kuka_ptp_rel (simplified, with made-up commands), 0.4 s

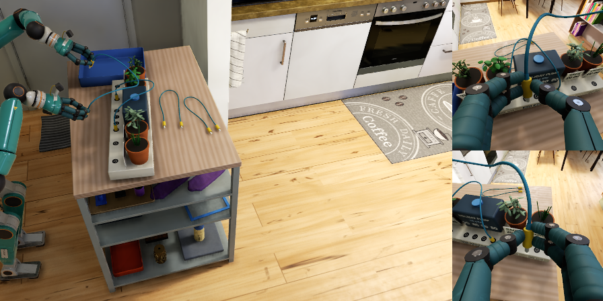R joints 81 63 -25 121 54 -88 138, 584 -170 313, 80 20 -56, 25 -97 2, 7, tips 0 -12 144, 12 12 146, -12 12 146. L joints 98 76 -49 122 -120 73 -31, 583 162 316, 81 -21 -55, -25 -97 -1, 7, tips 0 11 144, 12 -12 146, -12 -13 146. Torso joints 430. Base. Camera 882 -1432 1293, 13 70 -70, 99 -16 2

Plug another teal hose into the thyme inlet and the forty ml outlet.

R: PTP_REL {A1 0.58, A2 -1.82, A3 -1.48, A4 -0.29, A5 -2.15, A6 -0.09, A7 0.81}
R: GRIP(0.0)
L: PTP_REL {A1 -2.03, A2 1.41, A3 0.21, A4 0.05, A5 -1.03, A6 -2.47, A7 -0.49}
L: GRIP(0.0)
